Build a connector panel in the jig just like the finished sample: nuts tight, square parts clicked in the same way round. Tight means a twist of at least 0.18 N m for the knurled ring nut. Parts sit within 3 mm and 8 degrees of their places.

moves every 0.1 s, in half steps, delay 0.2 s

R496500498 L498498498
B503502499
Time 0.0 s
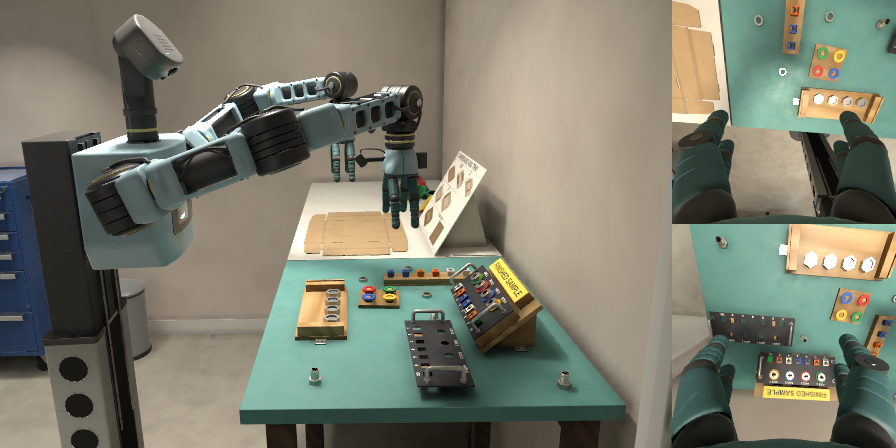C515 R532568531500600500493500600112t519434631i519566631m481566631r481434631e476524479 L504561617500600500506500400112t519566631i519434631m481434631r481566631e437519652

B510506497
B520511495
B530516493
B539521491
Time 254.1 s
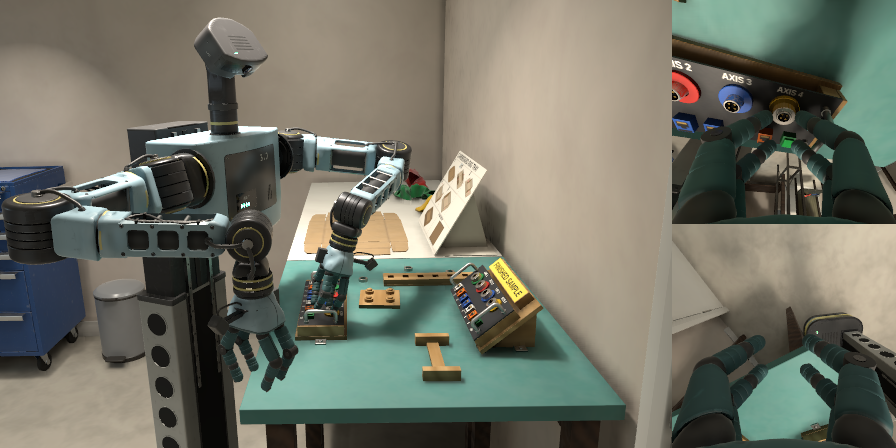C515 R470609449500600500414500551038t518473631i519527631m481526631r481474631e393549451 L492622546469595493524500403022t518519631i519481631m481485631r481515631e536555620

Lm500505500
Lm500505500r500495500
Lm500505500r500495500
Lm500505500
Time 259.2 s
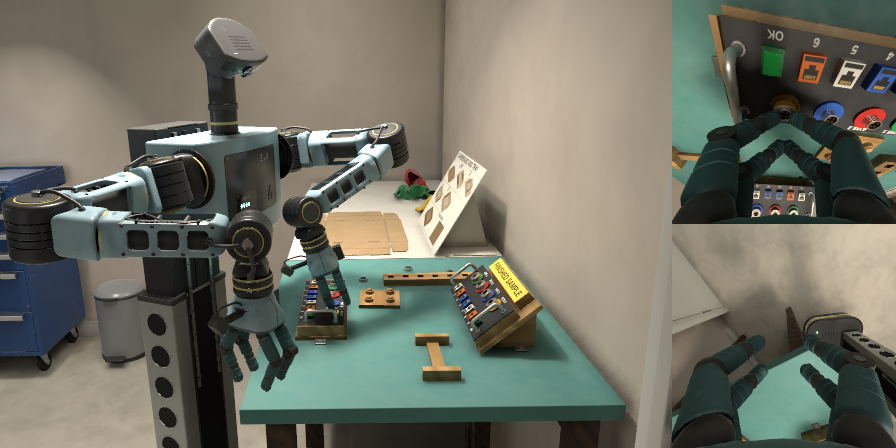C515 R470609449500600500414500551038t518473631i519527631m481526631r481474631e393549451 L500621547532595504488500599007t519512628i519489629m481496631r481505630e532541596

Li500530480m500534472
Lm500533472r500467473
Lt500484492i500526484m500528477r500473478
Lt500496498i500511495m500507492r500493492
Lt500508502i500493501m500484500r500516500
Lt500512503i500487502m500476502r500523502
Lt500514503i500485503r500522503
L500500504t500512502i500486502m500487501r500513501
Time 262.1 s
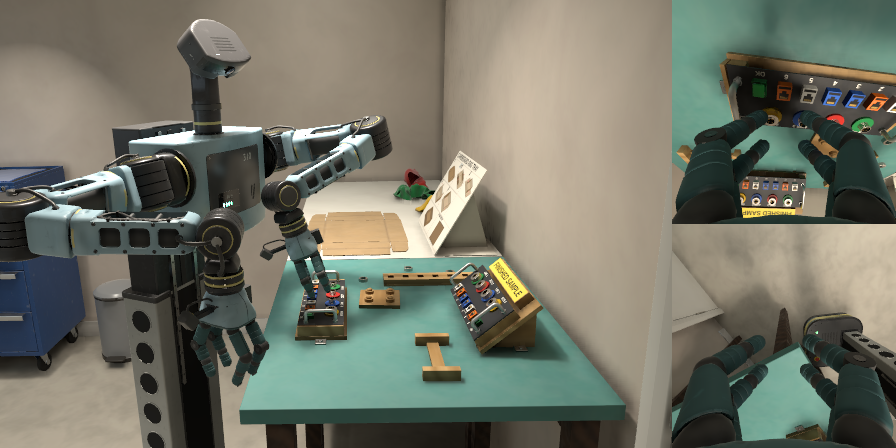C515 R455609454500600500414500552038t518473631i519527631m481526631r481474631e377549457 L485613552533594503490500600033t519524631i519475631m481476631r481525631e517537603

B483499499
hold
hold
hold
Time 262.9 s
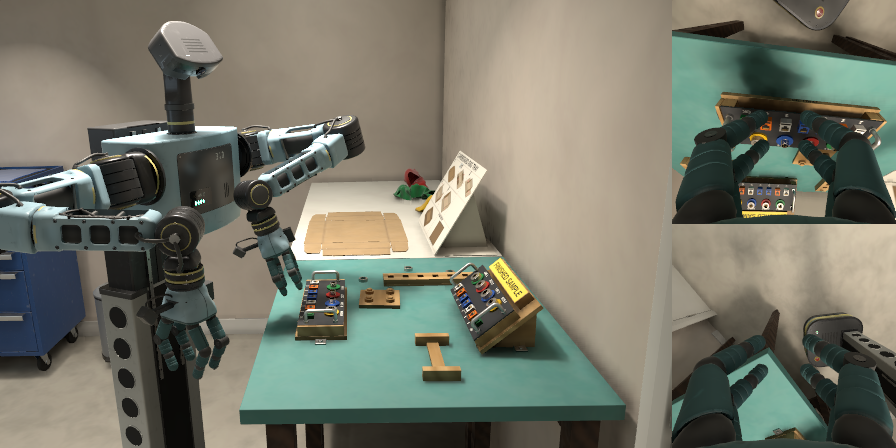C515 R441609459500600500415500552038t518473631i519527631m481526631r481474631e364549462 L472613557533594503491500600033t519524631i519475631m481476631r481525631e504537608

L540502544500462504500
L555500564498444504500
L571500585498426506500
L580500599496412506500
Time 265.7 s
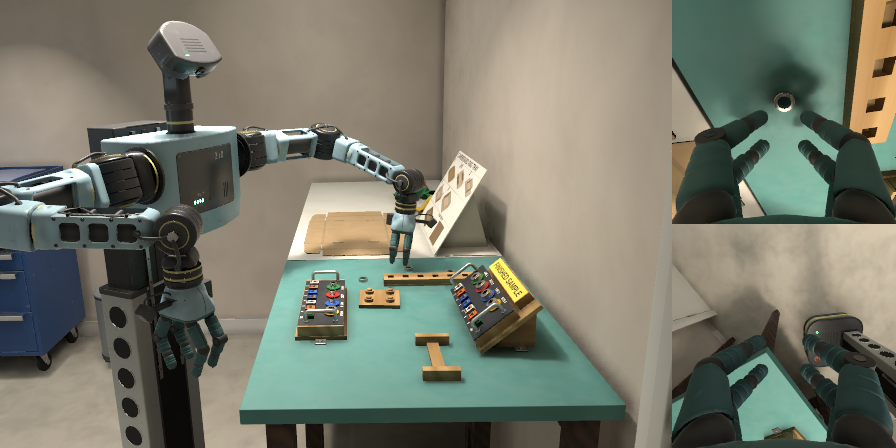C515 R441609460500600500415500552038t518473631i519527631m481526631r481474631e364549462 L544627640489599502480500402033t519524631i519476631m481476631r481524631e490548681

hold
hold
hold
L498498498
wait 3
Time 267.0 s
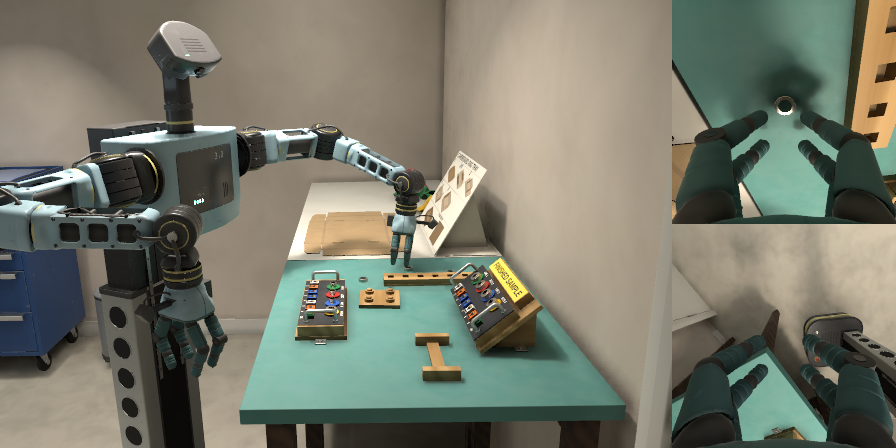C515 R441609460500600500415500552038t518473631i519527631m481526631r481474631e364549462 L544628640490599502481500402033t519524631i519476631m481476631r481524631e490548680

L500520500
L500516500
L498510500
hold
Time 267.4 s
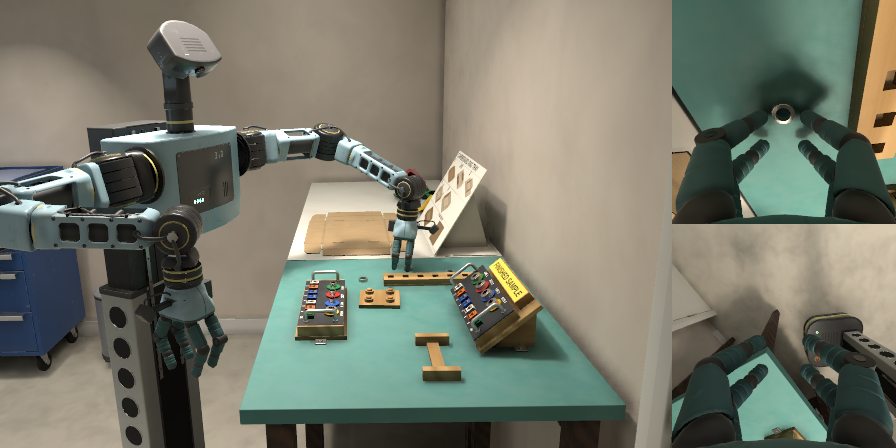C515 R441609460500600500415500552038t518473631i519527631m481526631r481474631e364549462 L545632639490599502481500402033t519524631i519476631m481476631r481524631e492549679

hold
Li500501500
hold
hold
Lt499500500
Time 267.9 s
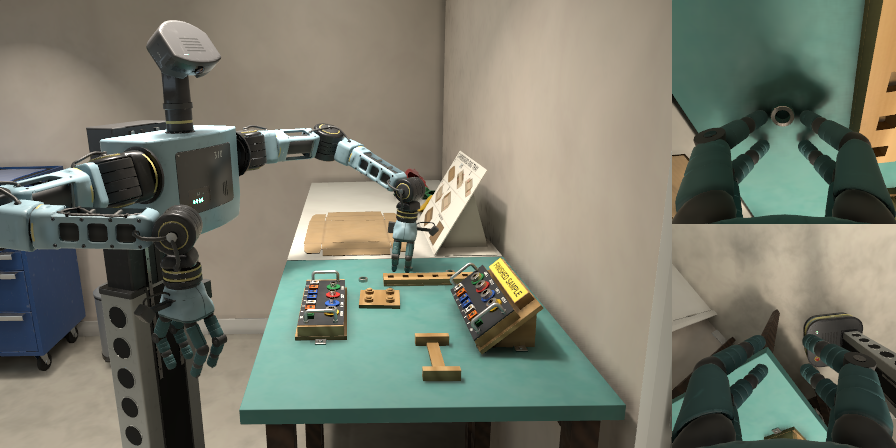C515 R441609460500600500415500552038t518473631i519527631m481526631r481474631e364548462 L545633639490600502481500402033t519524631i519475631m481476631r481524631e492549678

L500502502t500495500i500505500m500505500r500496500
hold
Lr500496500
L498502502t500495500i500505500m500505500r500496500
Lt500495500i500505500m500505500r500496500
Lt500495500i500505500r500496500
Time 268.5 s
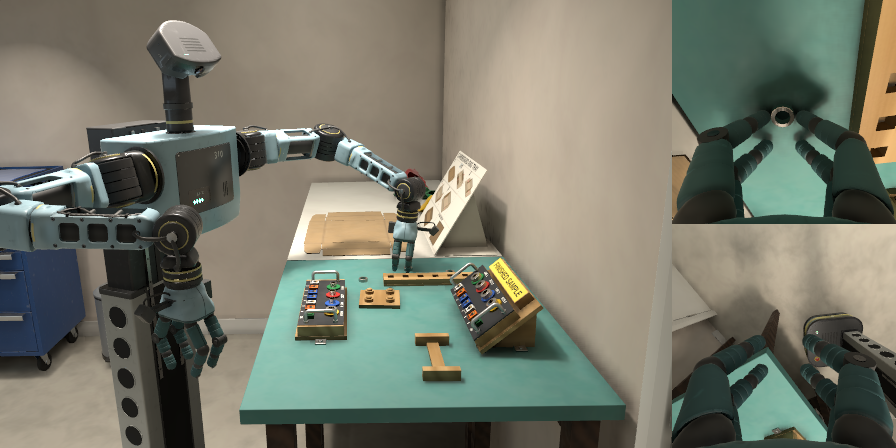C515 R441609460500600500415500552038t518473631i519527631m481526631r481474631e364548462 L545633639490600502481500402026t519520631i519478631m481480631r481521631e492549678

Lt499500500i500501500m500505500r500496500
Lt500501500m500505500r500496500
Lr500496500
Lm500505500r500496500
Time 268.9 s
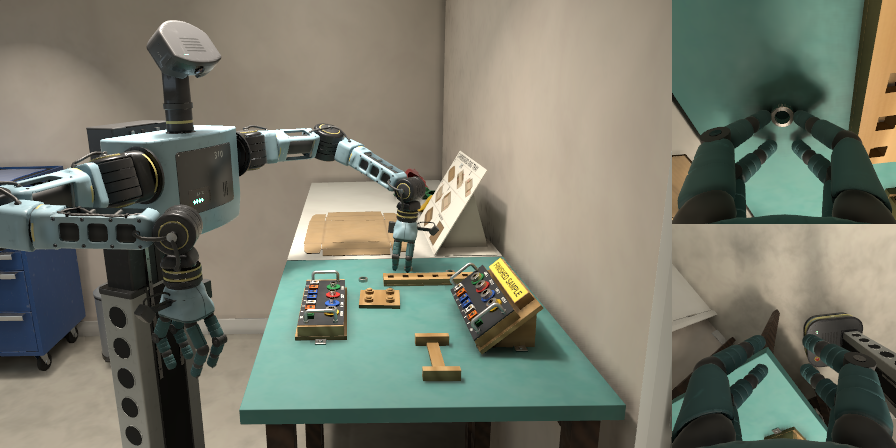C515 R441609460500600500415500552038t518473631i519527631m481526631r481474631e364548462 L545633639490600502481500402022t518517631i519479631m481485631r481516631e492549678

Lm500505500r500496500
Lr500496500
Lm500505500r500501500
Lt500499500m500501500r500499500
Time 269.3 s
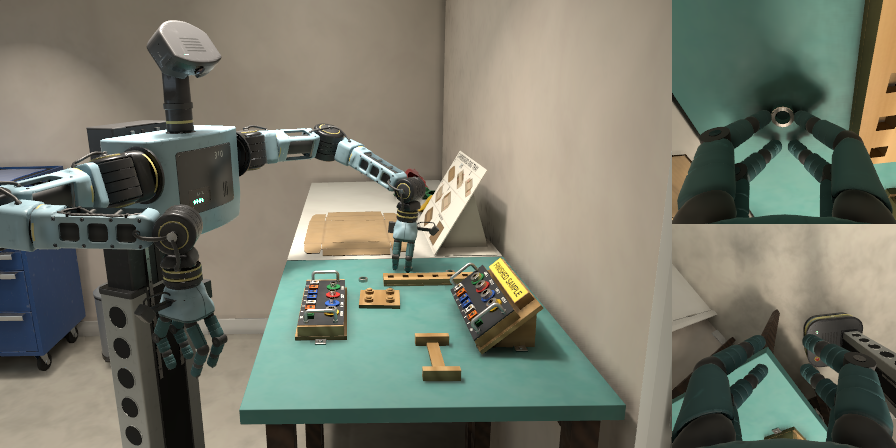C515 R441609460500600500415500552038t518473631i519527631m481526631r481474631e364548462 L545633639490600502481500402022t519518631i519479631m481491631r481512631e492549678

Lt500496499i500506498m500504498r500496498
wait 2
L496496500500496500500
L492488498500492500500
L485472485500480500500
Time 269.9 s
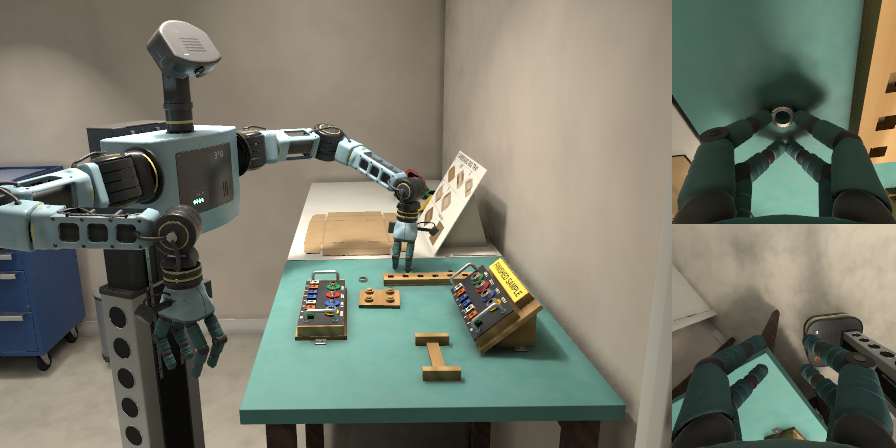C515 R441609460500600500415500552038t518473631i519527631m481526631r481474631e364548462 L545633639490600502481500402021t519517631i519480631m481495630r481509630e492549678

L475456471500466500500
L462440452500446500500
R498500500 L449432436500428502500
L441432423500414502500
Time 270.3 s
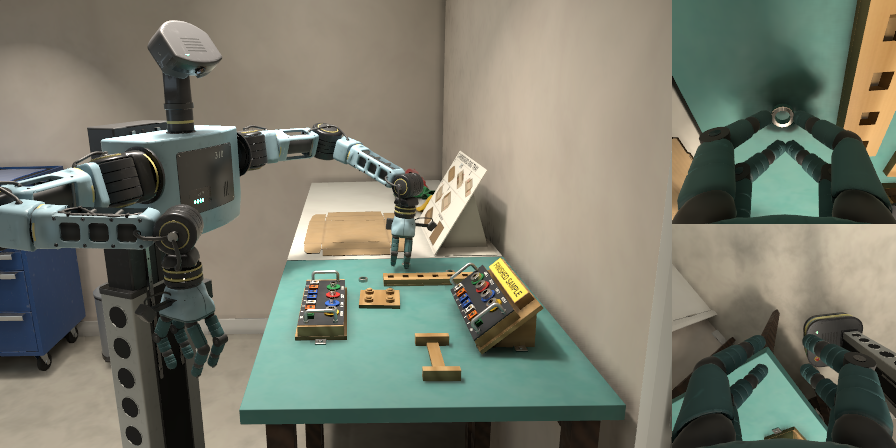C515 R441609460500600500415500552038t518473631i519527631m481526631r481474631e364549462 L543628636490600501493500400021t519517631i519480631m481495630r481509630e491548680

L437438417500406502500
L437452417500402502500
L439468415498400502500e504490492
L441482417498400502500e510486488
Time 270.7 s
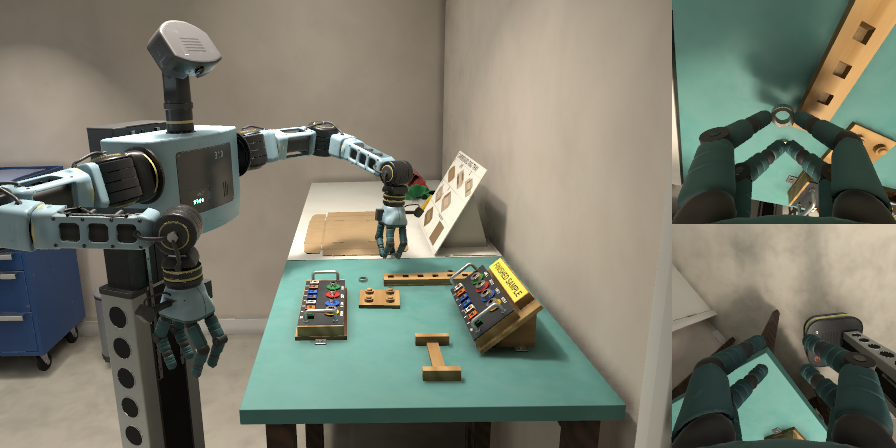C515 R441609460500600500415500552038t518473631i519527631m481526631r481474631e364548462 L534618624491600496540500408021t519517631i519480631m481495630r481509630e489546682

L441492417498400502500
L443496420498400502500
L443498422498400500500
L445500424498400500500
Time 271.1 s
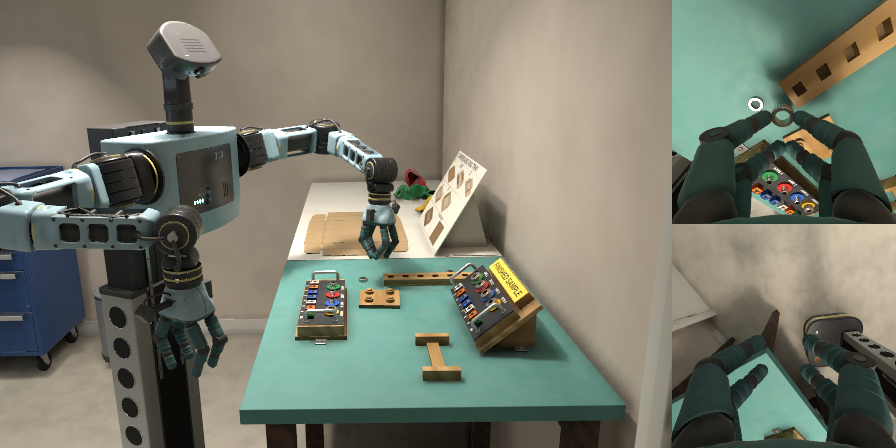C515 R441609460500600500415500552038t518473631i519527631m481526631r481474631e364549462 L525615610495600492583500444021t519517631i519480631m481495630r481509630e490545680

L445500426498400500500
L447500428498400502500
L447498430498400502500
L447498434498400502500e536488441
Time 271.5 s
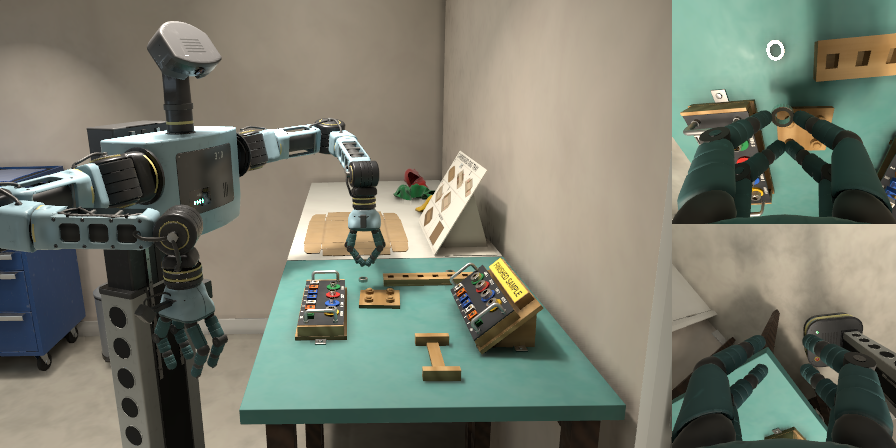C515 R441609460500600500415500552038t518473631i519527631m481526631r481474631e364549462 L516615597501600490600499496021t519517631i519480631m481495630r481509630e494544675

L447500438498402500500e537486435
L450502444498410500500
L458504454498424500500
L469506467498444500500
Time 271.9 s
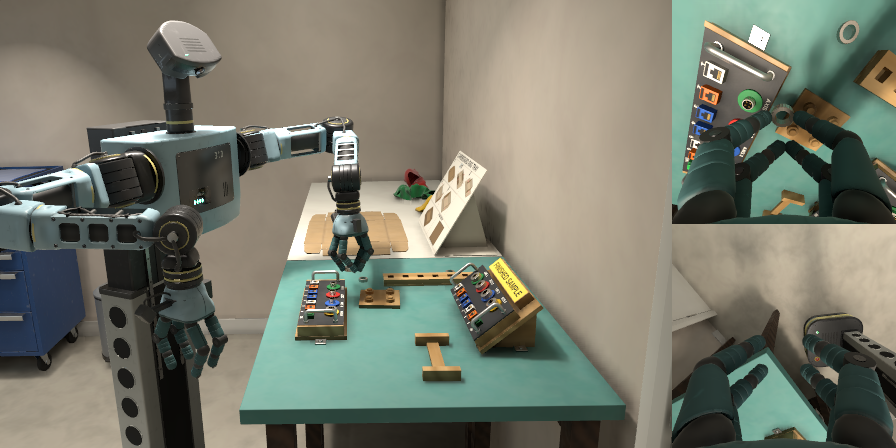C515 R441609460500600500415500552038t518473631i519527631m481526631r481474631e364549462 L508615586506599492587499550021t519517631i519480631m481495630r481509630e500542666

L479510479498464500500
L486510489498480500500
L494512498
hold
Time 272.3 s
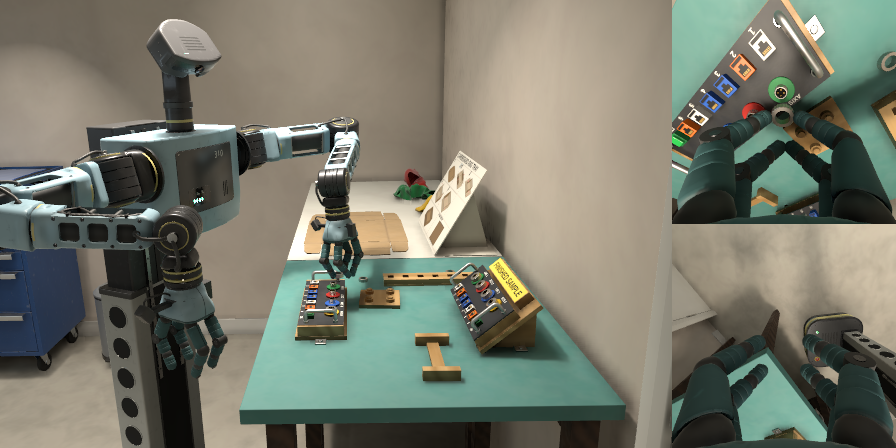C515 R441609459500600500415500552038t518473631i519527631m481526631r481474631e364548462 L503616580508599494567499574021t519517631i519480631m481495630r481509630e504542658

L498506502
hold
L498502502
hold
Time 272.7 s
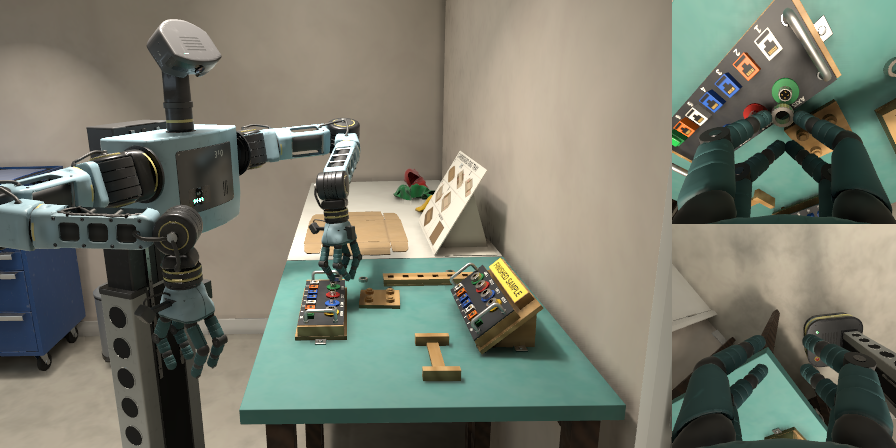C515 R441609459500600500415500552038t518473631i519527631m481526631r481474631e364548462 L503618580508599493566500575021t519517631i519480631m481495630r481509630e505543657

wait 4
L500500504
hold
hold
hold
L494500510
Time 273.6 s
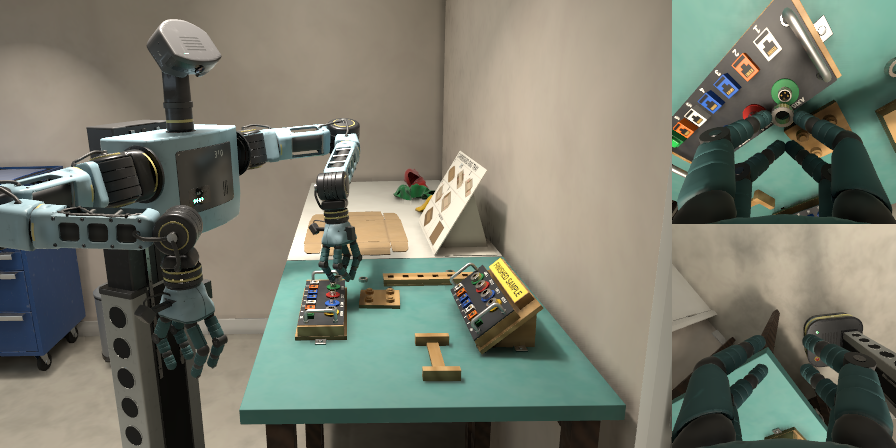C515 R441609459500600500415500552038t518473631i519527631m481526631r481474631e364548462 L503618580508599493566500575021t519517631i519480631m481495630r481509630e505543658

L487500515
L483502519
L483506521
L487510515
L494514510
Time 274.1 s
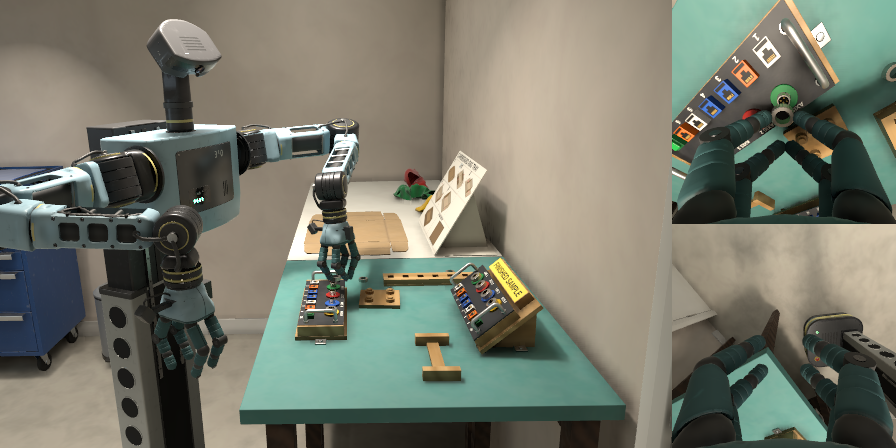C515 R441609459500600500415500552038t518473631i519527631m481526631r481474631e364548462 L501618582509599493566500575021t519517631i519480631m481495630r481509630e504543659

L498516504
L498516502
L498514502
L498512502
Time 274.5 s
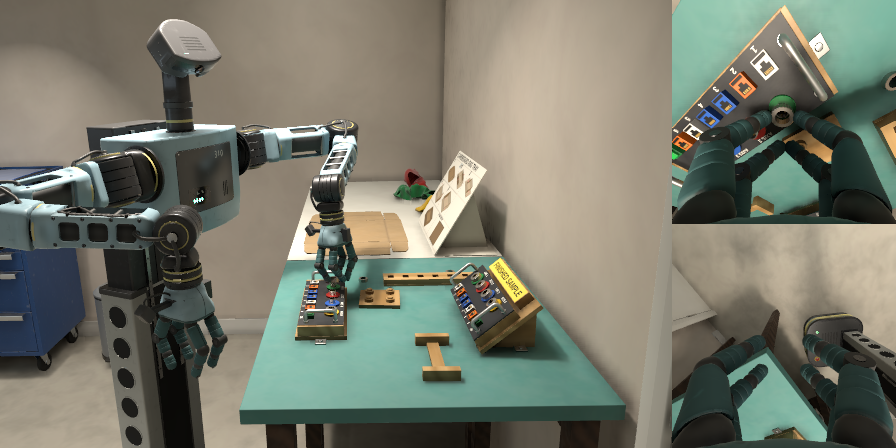C515 R441609460500600500415500552038t518473631i519527631m481526631r481474631e364548462 L500620584508599493566500575021t519517631i519480631m481495630r481509630e504544660

hold
hold
hold
hold
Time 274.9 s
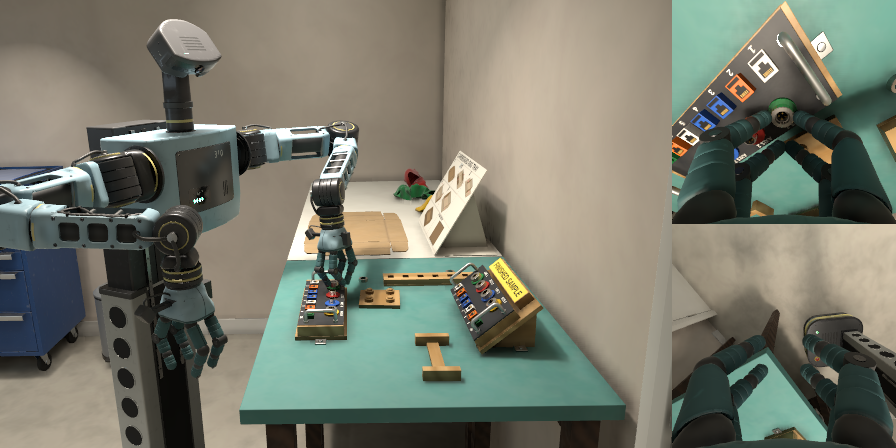C515 R441609459500600500415500552038t518473631i519527631m481526631r481474631e364548462 L500622583508599493566500575021t519517631i519480631m481495630r481509630e504545660

Lt500498500i500502500m500501500r500499500
Lt500499500i500499500m500500501r500501500
Lt500502500i500498500m500498500r500502500
Lt500505500i500496500m500496500r500504500
Lt500508500i500493500m500486500r500511501
Lt500505500i500495500m500485501r500511501
Lt500502500i500499500m500487501r500509501
Li500503500r500505501
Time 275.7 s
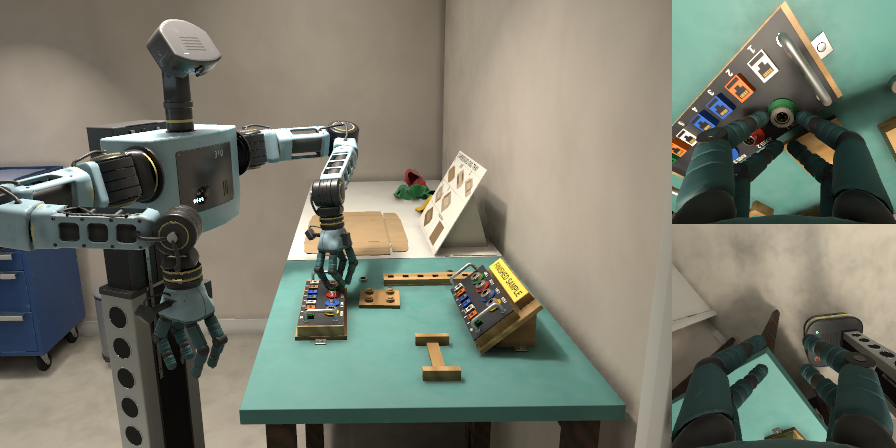C515 R441609459500600500415500552038t518473631i519527631m481526631r481474631e364548462 L500623583508599493566500575029t519521631i519476631m481490630r481513630e504545660

L498500502494500496500i500504500r500503500
L498500504487500485500r500502500
L496498504481500477500m500499500e487500531
L494498506475500473500
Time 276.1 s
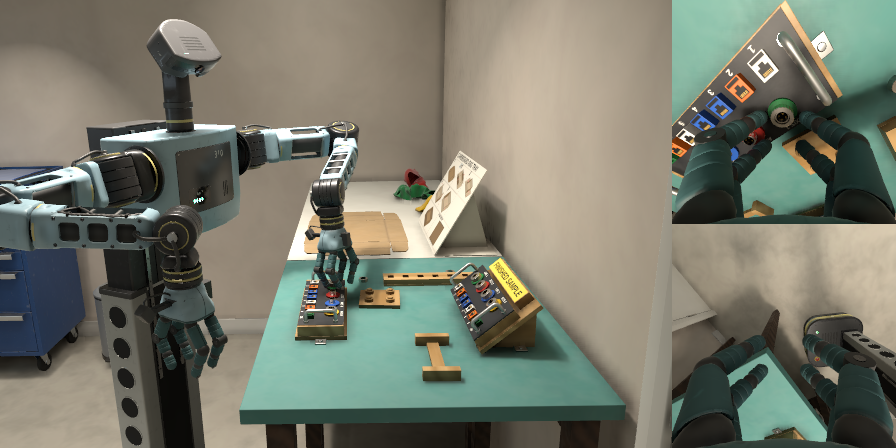C515 R441609459500600500415500552038t518473631i519527631m481526631r481474631e364548462 L500623583509599493566500575032t519523631i519476631m481478631r481522631e504545660

L494498504479492475500
L496498504487480483500
Re502500496 L498498504492468492500e500526500
L500498502496462498500t500495500i500505500m500505500r500496500e494568504
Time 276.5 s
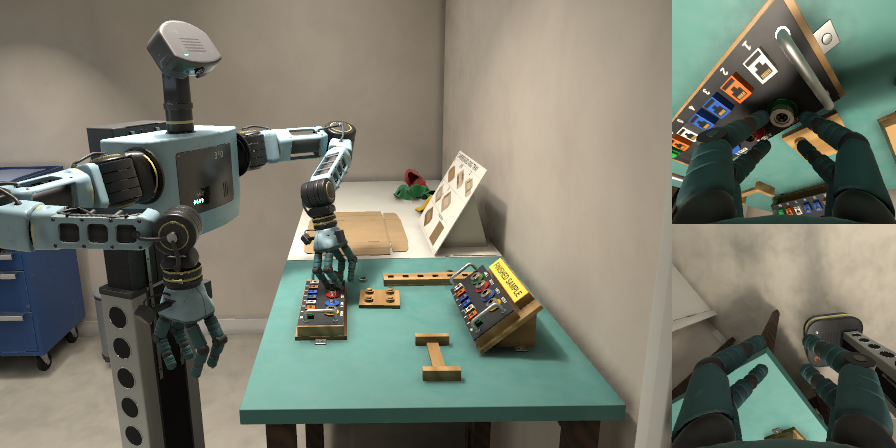C515 R441609460500600500415500552038t518473631i519527631m481526631r481474631e364549462 L500622584522596482565500576030t519523631i519477631m481477631r481523631e501546665

L500500502498460500500r500495500e480618507
L502500506500458500500t500495500i500505500m500505500e462656506
L502500510500456500500t500499500i500502500m500501500r500498500e448662500
L501502512500458500500t500494498i500506498m500506498r500495498e444642494
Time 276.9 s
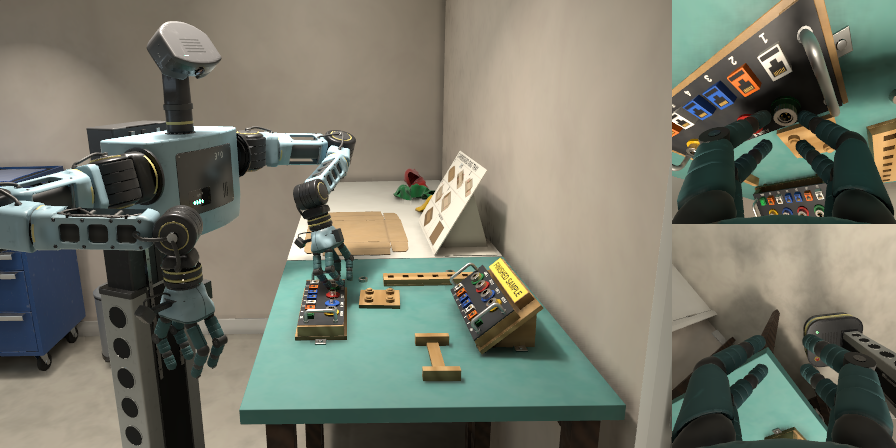C515 R441609459500600500415500552038t518473631i519527631m481526631r481474631e364549462 L500622583528594483550500587024t519521631i519480631m481480631r481520631e500555666

L502502510t500489496i500514495m500514495r500487495e456594492
L500502506500496498500t500484493i500522490m500521490r500479491
L498502500500538498500t500486494m500517492r500483492
L494500496500580498500t500487495m500510496r500490496
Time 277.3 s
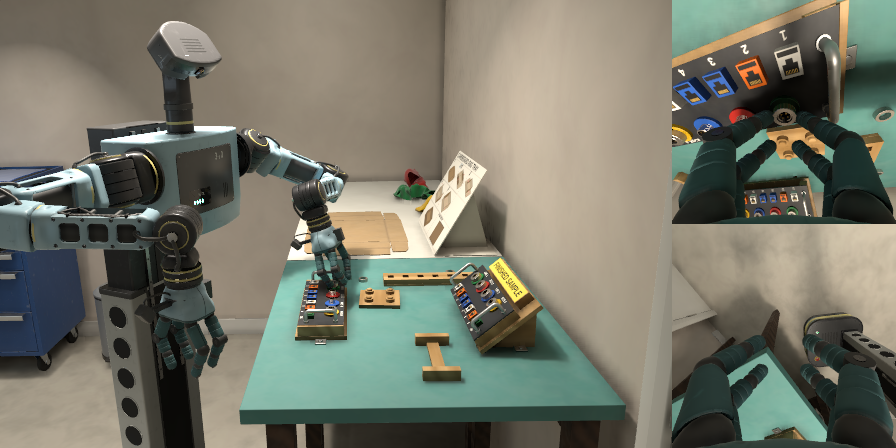C515 R441609460500600500415500552038t518473631i519527631m481526631r481474631e364549462 L500622584530595490530501595020t518519631i519482631m481486630r481515629e493578666

L490500494500614500500t500492498i500514495m500501500r500500501
L488500494500634500500r500499500
L486500495500644500500t500490497i500516494m500503499r500497499
L484500497500648500500t500489497i500517494m500505498r500495498
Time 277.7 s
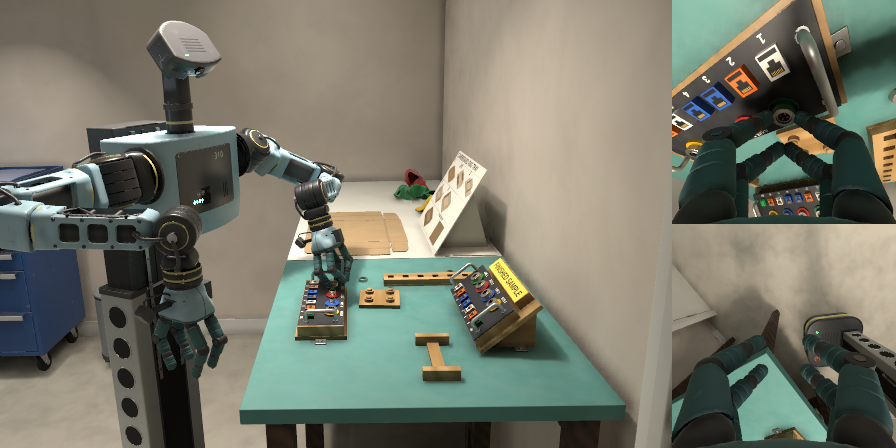C515 R441609459500600500415500552038t518473631i519527631m481526631r481474631e364549462 L500622583526595481560500580019t518517630i519482631m481494627r481507627e490576670

L484500501498650500500i500518493r500494497
L484500503498650500500
L486500507498650500500t500490497i500516494m500504499r500497499
L486500509498650500500t500491497i500515495m500502499r500498499
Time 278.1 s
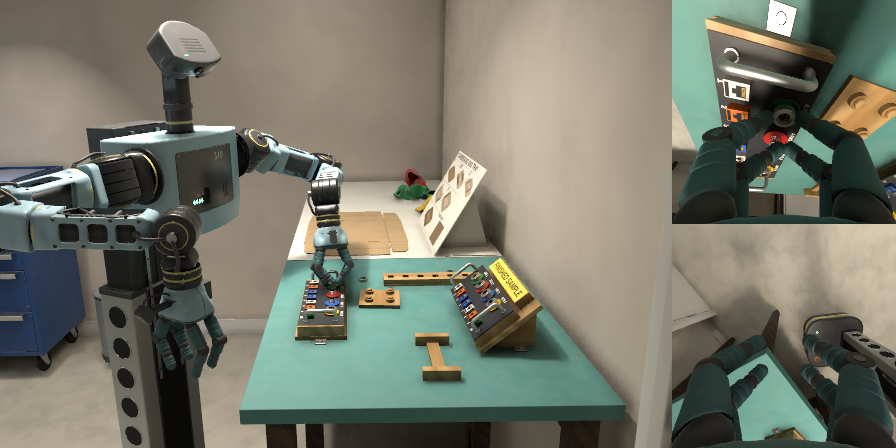C515 R441609459500600500415500552038t518473631i519527631m481526631r481474631e364549462 L497622582504595469599500512019t518518631i519482631m481494627r481507627e489569676

L487500513498650500500i500513496m500501500r500499500e530506457
L489500516500650502500t500493498i500512496m500500499r500501500e536508443
L491500516500650502500m500499500
L495500518500646502500t500496499i500507498
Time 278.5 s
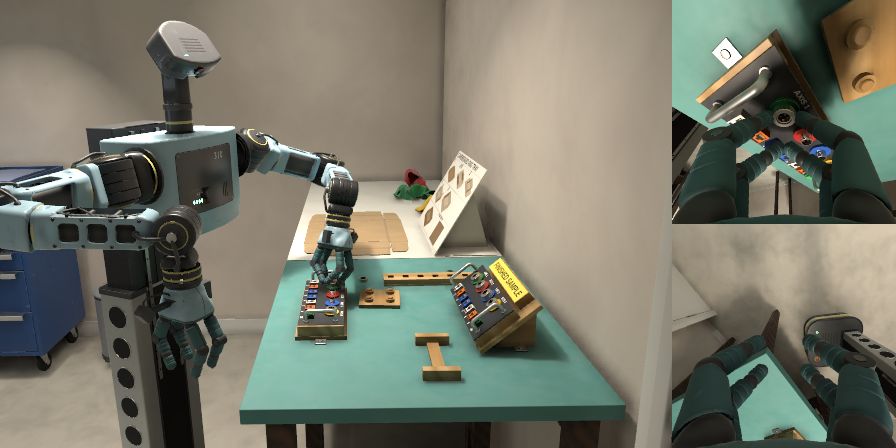C515 R441609459500600500415500552038t518473631i519527631m481526631r481474631e364549462 L494622583479595476575500434019t518518631i519482631m481494627r481507627e492569672

L497500518500634500500t500499500i500501500m500501500r500499500
L499500516500610500500t500501500i500498500m500499500r500501500
L500500510502572500500t500503500i500496500m500497500r500503500
Lt500505499i500494500m500491501r500508501
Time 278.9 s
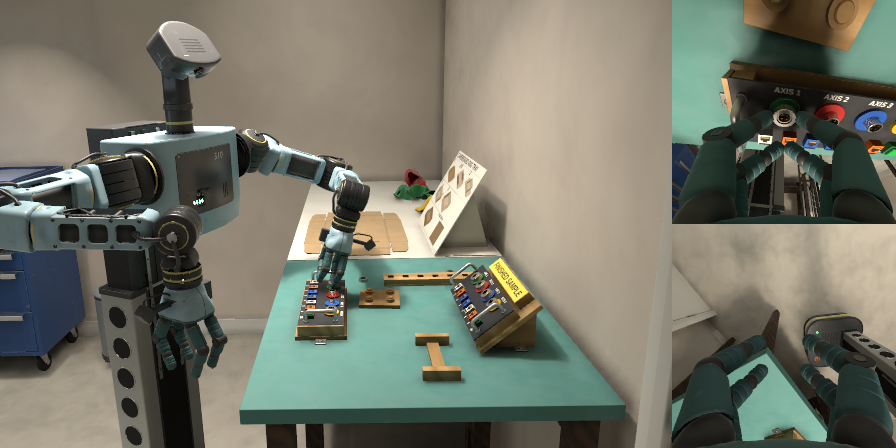C515 R441609459500600500415500552038t518473631i519527631m481526631r481474631e364549462 L492622586468595498503500400021t518519631i519482631m481493627r481508628e498571662

Lt500505499m500488502r500511502
Lt501503500i500498500m500489503r500510503
Lt501500500m500492502r500508502
L500500502498498500500m500495502r500505502
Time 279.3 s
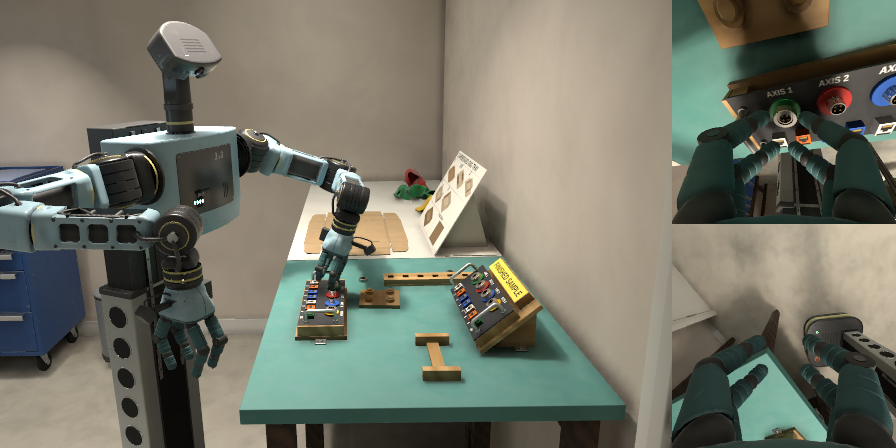C515 R441609459500600500415500552038t518473631i519527631m481526631r481474631e364549462 L493622587469595509473500404031t518524631i519477631m481486628r481514628e500571658

L500496500498472500500m500497501
L498494496498436500500t500499500m500498501
L498494492500400500500r500501500
L500496490500374500500m500499500
